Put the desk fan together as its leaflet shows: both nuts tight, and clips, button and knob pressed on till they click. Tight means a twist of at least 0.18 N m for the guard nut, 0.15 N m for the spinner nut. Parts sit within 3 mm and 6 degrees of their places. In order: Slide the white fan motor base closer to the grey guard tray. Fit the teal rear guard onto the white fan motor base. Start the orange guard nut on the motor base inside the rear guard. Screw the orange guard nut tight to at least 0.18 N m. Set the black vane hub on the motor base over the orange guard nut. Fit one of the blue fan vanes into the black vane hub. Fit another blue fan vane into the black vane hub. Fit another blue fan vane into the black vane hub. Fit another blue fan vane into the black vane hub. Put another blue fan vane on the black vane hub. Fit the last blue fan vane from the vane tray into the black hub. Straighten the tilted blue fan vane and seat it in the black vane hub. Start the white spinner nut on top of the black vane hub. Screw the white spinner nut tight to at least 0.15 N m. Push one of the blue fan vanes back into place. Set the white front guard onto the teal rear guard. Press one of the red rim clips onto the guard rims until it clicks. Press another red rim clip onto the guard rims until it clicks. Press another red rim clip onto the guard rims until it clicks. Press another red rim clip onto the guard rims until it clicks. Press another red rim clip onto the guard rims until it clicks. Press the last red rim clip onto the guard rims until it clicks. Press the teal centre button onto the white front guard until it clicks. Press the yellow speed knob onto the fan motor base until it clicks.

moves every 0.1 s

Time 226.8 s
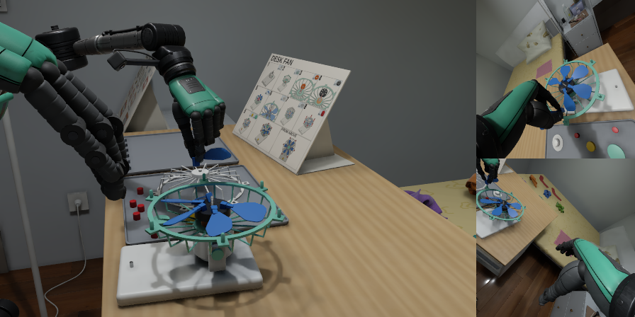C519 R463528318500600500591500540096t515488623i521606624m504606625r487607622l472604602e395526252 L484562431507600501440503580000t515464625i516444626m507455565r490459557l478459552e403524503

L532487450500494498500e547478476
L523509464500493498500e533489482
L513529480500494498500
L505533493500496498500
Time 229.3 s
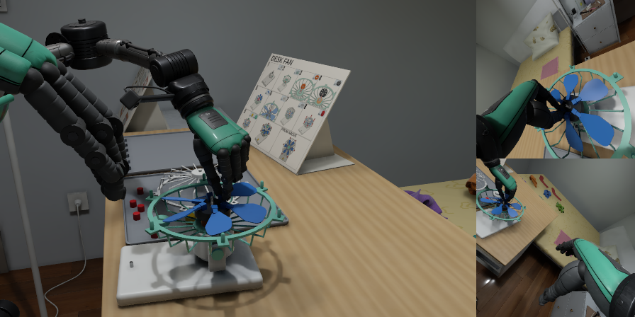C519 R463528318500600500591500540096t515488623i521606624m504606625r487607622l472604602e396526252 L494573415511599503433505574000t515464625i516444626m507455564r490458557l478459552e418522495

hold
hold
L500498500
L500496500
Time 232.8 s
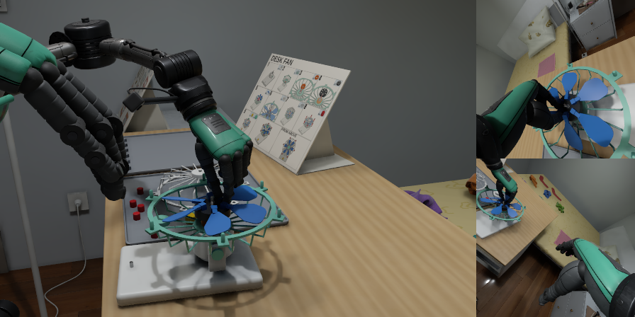C519 R463528318500600500591500540096t515488623i521606624m504606625r487607622l472604602e396526252 L494575415508599508433500574002t515466625i516443626m507455564r490458557l478459552e421521493

Lt500502500i499497500
Lt500503500i499496500
Li499496500
L499499500
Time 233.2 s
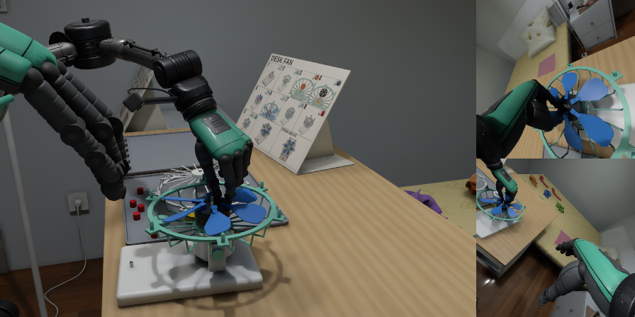C519 R463528318500600500591500540096t515488623i521606624m504606625r487607622l472604602e396526252 L494575415508599508433500574006t515469625i516440625m507455564r490458557l478459552e421521493

L499490500t501502500i500497500
L500479500
L500473500t500499500i500499500m500501503r500500502l500500502
L500473500t500497500m500501505r500500504
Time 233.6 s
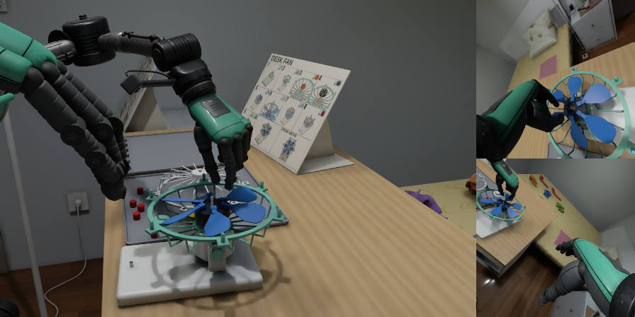C519 R463528318500600500591500540096t515488623i521606624m504606625r487607622l472604602e396526252 L494567415508599508433500574008t516470625i516438625m507456566r490458558l478459553e420519493

L500482500i500501500m500500505r500501504l501502505
Lm500500504l500501503
Lm500499503r500500502l500500503
Lt499500500m500500502r500500502l500500502
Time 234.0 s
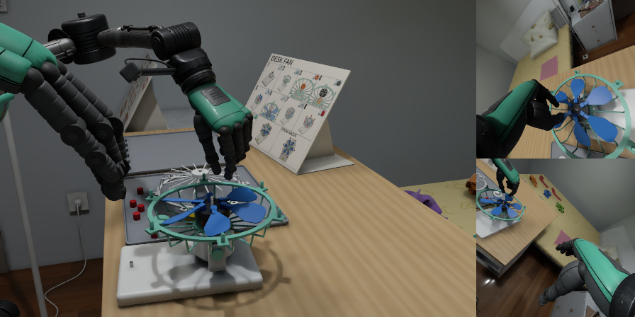C519 R463528318500600500591500540096t515488623i521606624m504606625r487607622l472604602e396526252 L494563415508599508433500574005t516467625i516439625m507456571r490459562l478460557e420518493

Lt499501500i499499500m500500502
L498500501502506499500i500499500m499500502r500500502
L495500503505515497500r500500502l501500501
L492500506507525493500m500500502l501500501
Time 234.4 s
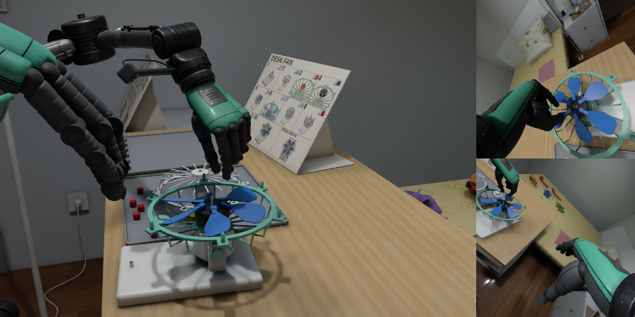C519 R463528317500600500591500540096t515488623i521606624m504606625r487607622l472604602e396526252 L493563416512599511444498583006t515468625i516438626m506456573r490459565l479461559e420519494

L489500508509534491500r500501501e491505507
L488501510509539488500l500500501e488506508
L488501511508541487500r500501501e486507509
L488500512505541486500
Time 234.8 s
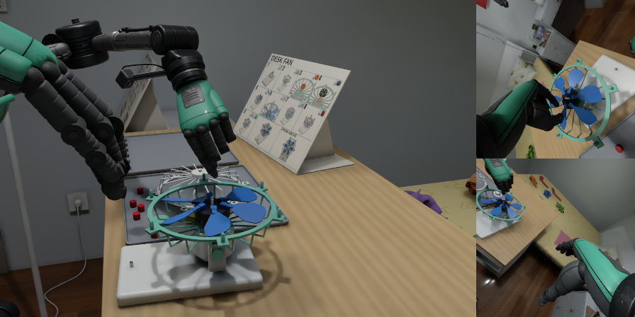C519 R463528318500600500591500540096t515488623i521606624m504606625r487607622l472604602e396526252 L489563420536593509494493600006t515468625i516438626m507456574r490460566l478461560e415522497

L487501512503541485500
L488502513501542484500
L489502514499542485500
L490502515497542485500
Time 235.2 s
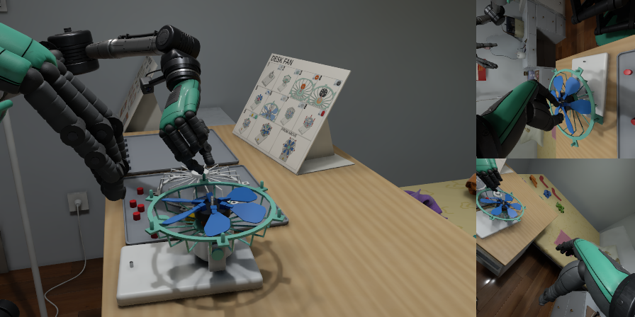C519 R463528318500600500591500540096t515488623i521606624m504606625r487607622l472604602e396526252 L485564424555582482549487586006t515468625i516438626m507456574r490460566l478461560e408527501

L491502515494541486500
L492502514492540487500e501503500
L493502513491538489500
L495502510492531492500
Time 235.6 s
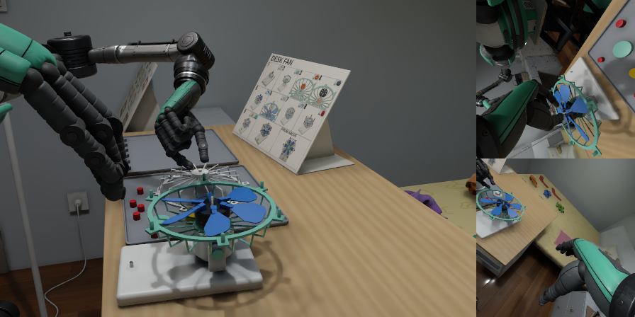C519 R463528318500600500591500540096t515488623i521606624m504606625r487607622l472604602e396527252 L481564429548567444584482550006t515468625i516438626m507456574r490460566l478461560e407529502

L497501507494522495500
L498501504497512498500
hold
L500500500
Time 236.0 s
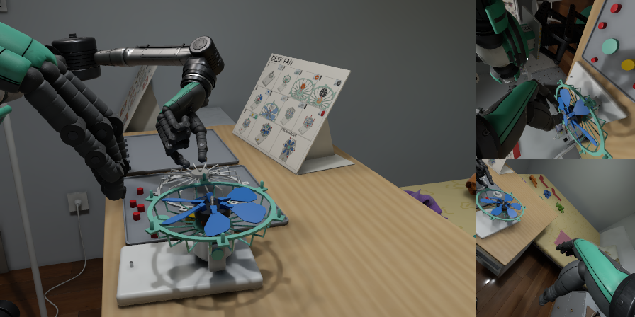C519 R463528318500600500591500540096t515488623i521606624m504606625r487607622l472604602e396526252 L481564430541563434591481538006t515468625i516438626m507456574r490460566l478461560e409530501

hold
L501500499
L503505495
L507512489501500500500
L510516485
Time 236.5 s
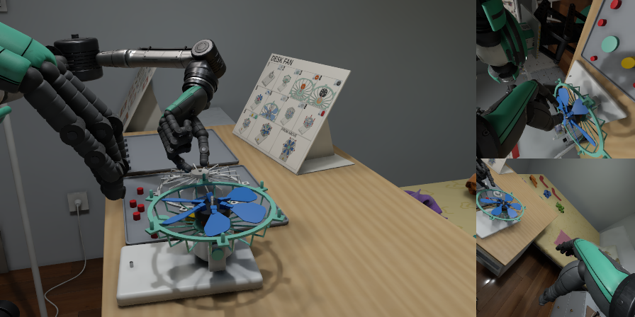C519 R462528318500600500591500540096t515488623i521606624m504606625r487607622l472604602e396526252 L482566428541564435591481538006t515468625i516438626m507456574r490460566l478461560e412530500

L511517484
L509515486
L506512488
L505509491500500500500
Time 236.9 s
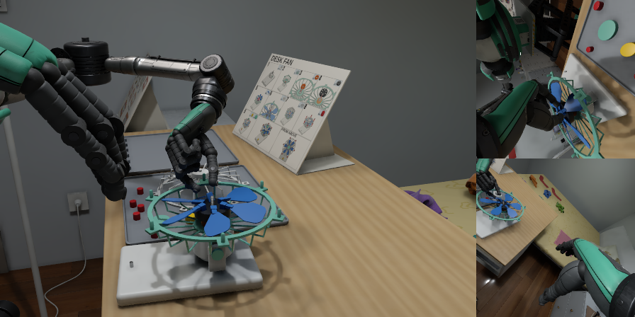C519 R463528318500600500591500540096t515488623i521606624m504606625r487607622l472604602e396526252 L486573422541564435591481538006t515468625i516438626m507456574r490460566l478461560e417532497

L505508492
L504505495
hold
hold
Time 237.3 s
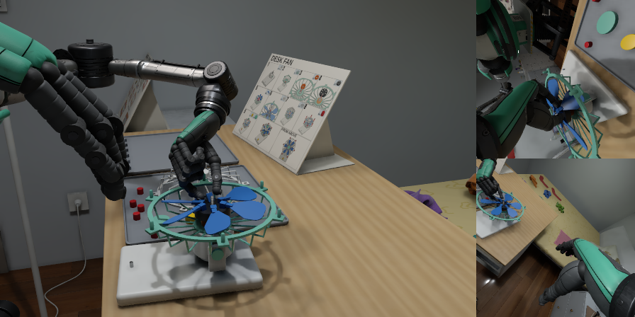C519 R463528318500600500591500540096t515488623i521606624m504606625r487607622l472604602e396526252 L487575419540564435591481538006t515468625i516438625m507456574r490460566l478461560e419532495

Lt500497500i500502500
Lt500494500i500505500
hold
Lt500494500i501505500
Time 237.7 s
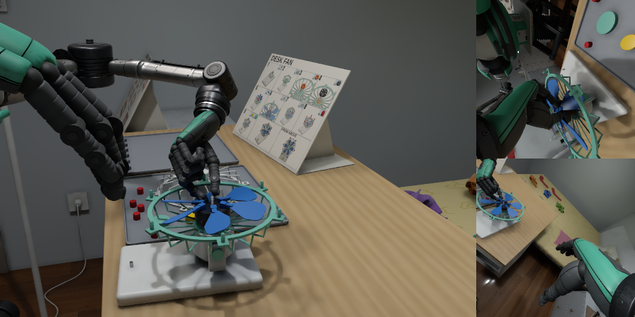C519 R463528318500600500591500540096t515488623i521606624m504606625r487607622l472604602e396526252 L487575419540564435591481538001t515464625i516441626m507456574r490460566l478461560e419532495

Lt500498499i500502499
Lt501494498i501506498m500500499r500500499l501500499
Lt501494497i501507497m500500497r500500497l501500497
Lt501495499i501504499
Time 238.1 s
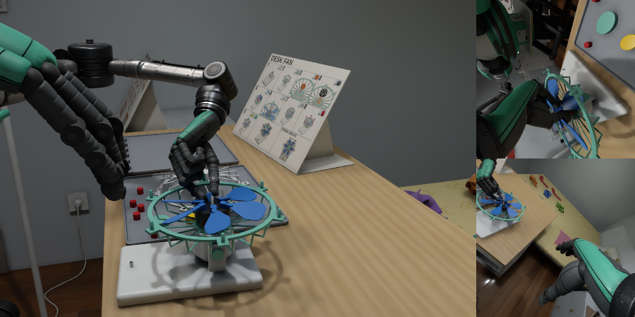C519 R463528318500600500591500540096t515488623i521606624m504606625r487607622l472604602e396526252 L487575419541564435591481538000t515463624i516442625m507456573r490460565l479461559e419532495

Lm500500497r500500497
Lt500496499m500500497r500500497l500500498
Lm500500497r500499498
hold
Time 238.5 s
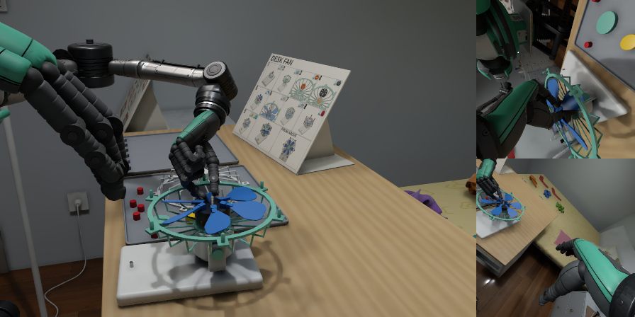C519 R463528318500600500591500540096t515488623i521606624m504606625r487607622l472604602e396526252 L487575419541564435591481538000t515463625i516442625m507456569r490460561l479461556e419532495

L500498500
L500495500
L500489499502500502500e504492497
L501484498506501504500
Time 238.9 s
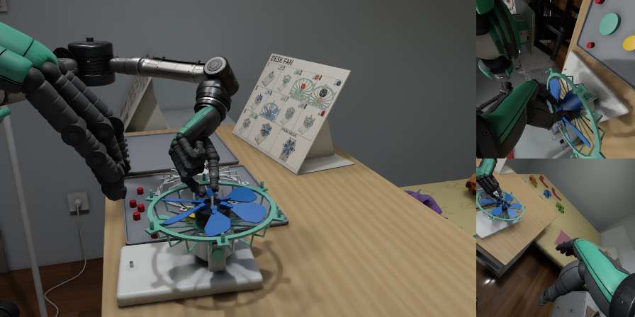C519 R463528318500600500591500540096t515488623i521606624m504606625r487607622l472604602e396526252 L487573419540565436591482537000t515463624i516442626m507456569r490459561l479461556e419531495

L503485496515504511500
L505491495524506519500
L507494493529506523500
L507497492529506522500e545482448
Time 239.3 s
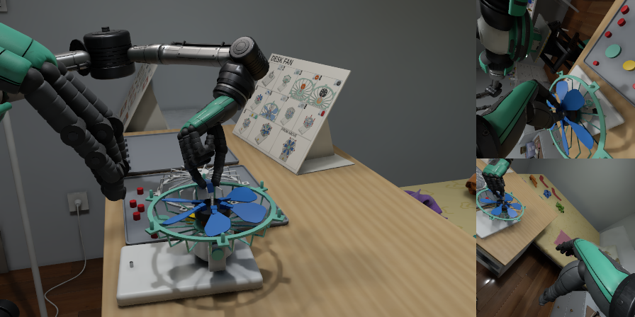C519 R463528318500600500592500540096t515488623i521606624m504606625r487607622l472604602e395526252 L489569418514591460597496526000t515463624i516442626m507456569r490459561l479461556e433525483

L504502494522505516500t501495498i500505498r500499499l500499499
L502507497514503509500t501494498i500506498m500500499
L500507499507501504500i500505499m500500498r500499498l500499499
Lt501495499i501504499m500500499r500500499
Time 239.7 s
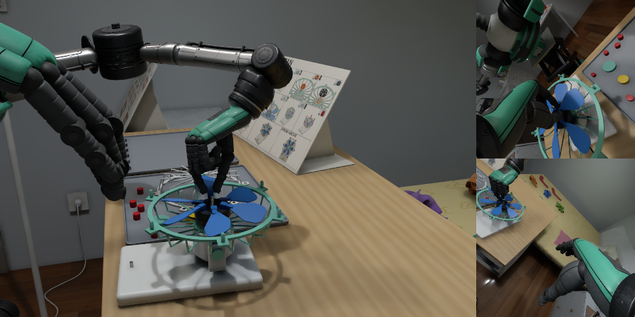C519 R463528318500600500591500540096t515488623i521606624m504606625r487607622l472604602e396526252 L489572418502597477598504522000t515463624i516442626m507456567r490458560l478460554e442523470

hold
hold
Lr500500501
L501500500500500502500
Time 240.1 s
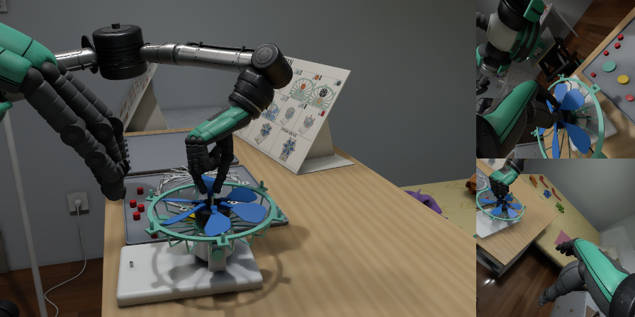C519 R463528318500600500591500540096t515488623i521606624m504606625r487607622l472604602e396526252 L489572417502597477598504522000t515463624i516442626m507456567r490458560l478459554e443523470

L501501501499501504500
L501503500499501504500
L500504500
L500503500
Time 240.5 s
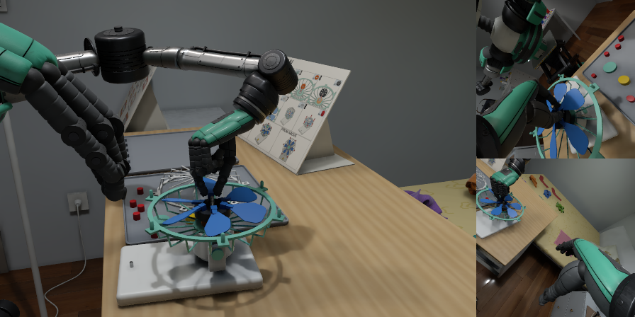C519 R463528318500600500591500540096t515488623i521606624m504606625r487607622l472604602e396526252 L489573418497597476597508521000t515463624i516442626m507456567r490458561l478459554e444524468

hold
L500501500
hold
L499502500
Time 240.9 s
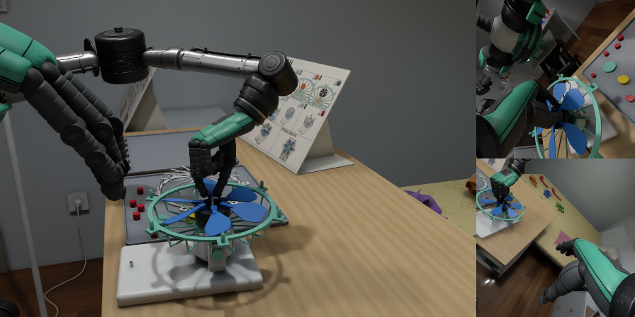C519 R463528318500600500591500540096t515488623i521606624m504606625r487607622l472604602e396526252 L489574418497597476597508521000t515463624i516442626m507456567r490458561l478459554e444524468

hold
L500502500
L500502500
L500503500
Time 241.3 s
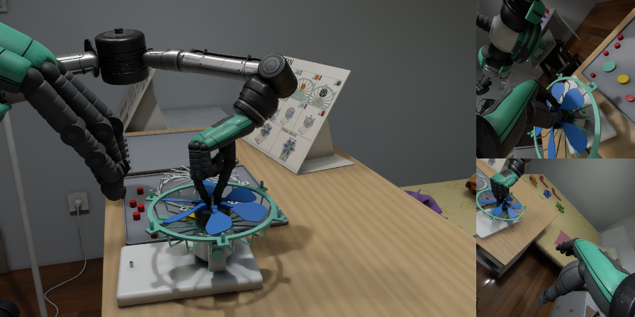C519 R463528318500600500591500540096t515488623i521606624m504606625r487607622l472604602e396526252 L489575418497597476597508521000t515463624i516442626m507456567r490458561l478459554e444525468

L500503500
L500500500
hold
hold
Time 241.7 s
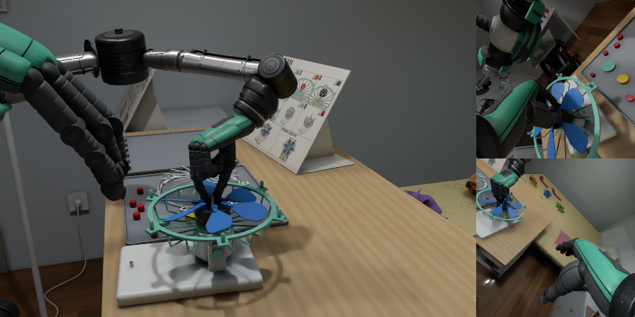C519 R463528318500600500591500540096t515488623i521606624m504606625r487607622l472604602e396526252 L489575418497597477597508521000t515463624i516442626m507456567r490458561l478459554e444525468

hold
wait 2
Lt501496499m500500501
Lt500498499i500502499
Lt500501500i500499500m500500499
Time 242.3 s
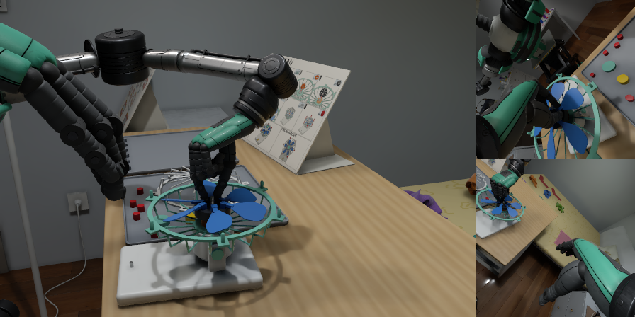C519 R463528318500600500591500540096t515488623i521606624m504606625r487607622l472604602e396526252 L489575418497597477597508521000t515463624i516441626m507456568r490458561l478459554e444525468

Lm500500499
Lt500502500i500498500
Lt500503500i500498500
hold
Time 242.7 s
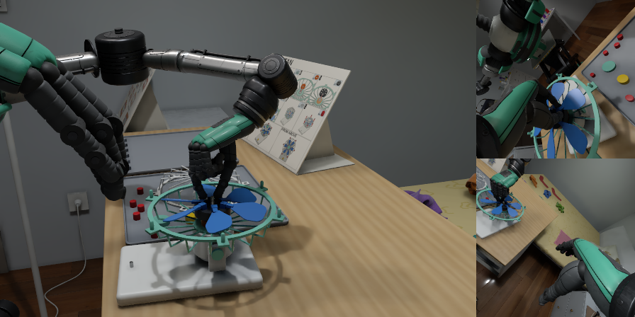C519 R463528318500600500591500540096t515488623i521606624m504606625r487607622l472604602e396526252 L489575418497597477597508521002t515464624i516439626m507456567r490458561l478459554e444525468

Lt500503500
hold
L500495501
L500488502t500502501
